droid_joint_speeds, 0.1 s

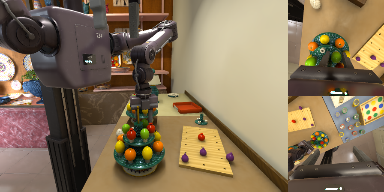R joints -13 146 44 113 -79 57 148, 393 -206 1352, 0 0 -100, 0 -100 0, 110. L joints 103 19 -116 123 -65 -1 -45, 329 48 1023, 0 0 -100, 82 57 0, 41. Torso joints 868. Base. Camera 562 -474 1290, -39 89 -25, 92 40 -2

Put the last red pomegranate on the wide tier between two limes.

[0.01, -0.01, 0.00, 0.01, 0.00, 0.00, 0.01, 0.00, 0.24, 0.09, 0.25, 0.16, -0.18, 0.29, 0.12, 0.63, 0.001, 0.000, 0.000, 0.00]
